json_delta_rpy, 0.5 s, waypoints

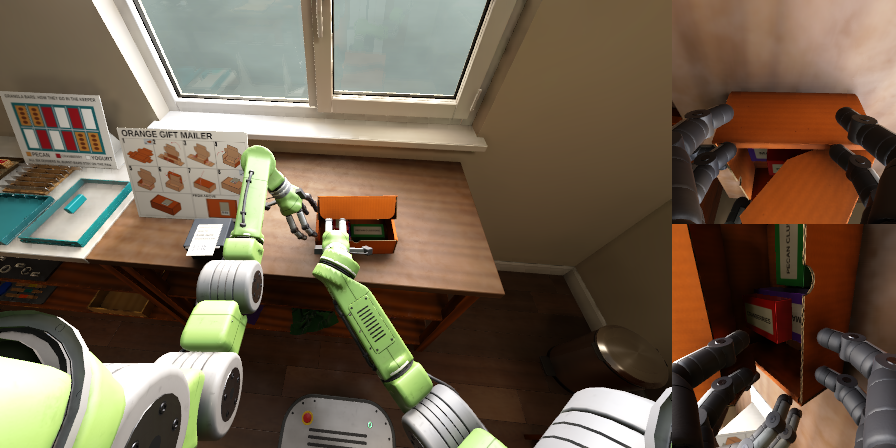R 553 49 94, 79 8 -61, -61 -6 -79, 55, tips 18 -36 146, 18 35 147, -18 36 147, -18 -36 147. L 611 136 81, 4 -43 -90, 100 9 0, 84, tips 18 50 146, 18 -50 147, -18 -51 146, -18 50 146. Base. Head 5 51. Camera 103 8 709, 63 6 -78, 9 -100 0

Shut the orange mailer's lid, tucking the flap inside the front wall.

{"right": {"position": {"x": -11.1, "y": -0.9, "z": 0.9}, "rotation": {"roll": 0.0, "pitch": -0.2, "yaw": -0.3}, "grip": 0.36, "thumb": {"thumb_x": 0.0, "thumb_y": 5.7, "thumb_z": -0.5}, "index": {"index_x": 0.0, "index_y": -8.1, "index_z": -1.0}, "middle": {"middle_x": 0.0, "middle_y": -8.1, "middle_z": -1.0}, "ring": {"ring_x": 0.0, "ring_y": 7.0, "ring_z": -1.1}}, "left": {"position": {"x": -1.1, "y": -1.3, "z": -14.7}, "rotation": {"roll": 1.1, "pitch": 0.6, "yaw": 0.1}, "grip": 0.67, "thumb": {"thumb_x": 0.0, "thumb_y": 0.4, "thumb_z": -0.1}, "index": {"index_x": 0.0, "index_y": -0.3, "index_z": 0.0}, "middle": {"middle_x": 0.0, "middle_y": 7.0, "middle_z": 2.0}, "ring": {"ring_x": 0.0, "ring_y": 1.7, "ring_z": 0.5}}, "base": {"forward": 0.2, "left": -0.1, "turn_left": 0.0}, "head": {"pan": -0.1, "tilt": 0.0}}
